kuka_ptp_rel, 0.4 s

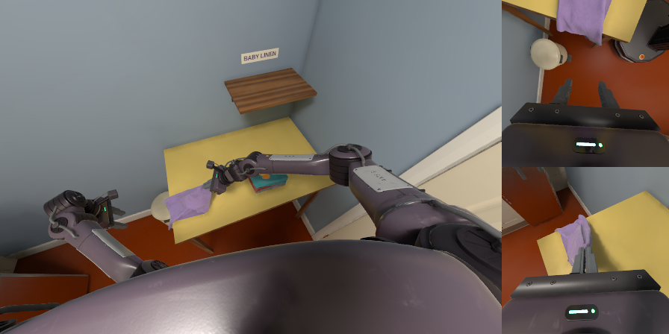R joints 58 19 -97 75 -21 0 55, 498 122 172, 17 72 -67, 97 -23 0, 2. L joints 13 -2 51 89 -22 -100 -97, 410 459 164, 5 -13 -99, -93 -36 0, 50. Torso joints 942. Base. Camera 126 -11 840, 54 -10 -83, -18 -98 0

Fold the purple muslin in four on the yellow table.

R: PTP_REL {A1 2.43, A2 5.97, A3 -1.86, A4 1.71, A5 -1.47, A6 3.88, A7 -0.94}
R: GRIP(0.6)
L: PTP_REL {A1 -3.17, A2 -1.20, A3 -7.70, A4 1.13, A5 0.29, A6 1.92, A7 4.66}
